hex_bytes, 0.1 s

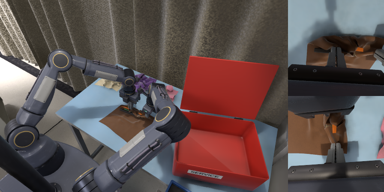R 20 816 645, -19 98 12, 54 0 84, 1. L -78 815 704, 0 100 0, 85 0 -53, 2. Base. Camera 868, 0 72 70, 100 0 0

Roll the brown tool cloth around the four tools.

7E67EA8067FB7F47FCFFF7ED7F4809800800800FFF800800800
